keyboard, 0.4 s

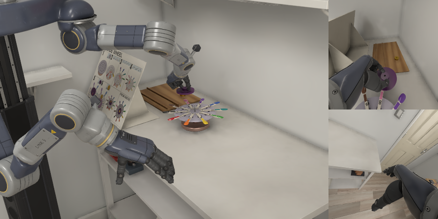R -81 487 724, 8 99 10, 100 -9 4, 96, tips 15 -12 123, 21 106 124, 4 106 125, -13 107 122, -28 104 102. L 51 574 1520, 36 86 36, 70 0 -71, 11, tips 16 -30 124, 15 -66 125, 7 -45 63, -10 -43 56, -22 -42 52. Base. Camera 1496, -3 41 91, 100 7 0

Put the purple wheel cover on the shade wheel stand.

L> d21 r14 s87 x11
